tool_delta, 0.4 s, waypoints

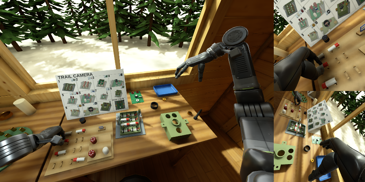R 283 276 437, 0 100 0, -96 0 30, 96, tips 15 -12 123, 21 106 124, 4 106 125, -13 107 122, -28 104 102. L -393 531 211, 0 100 0, 22 0 -97, 1, tips 15 -34 124, 17 -57 125, 6 -44 67, -10 -40 59, -21 -40 54. Base. Camera 564, 1 65 76, 100 -1 0

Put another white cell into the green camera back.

R500500500t500500500r500500500 L574501464500500502499t502484495i502515494m500500496r499498496l500500498 B500500500
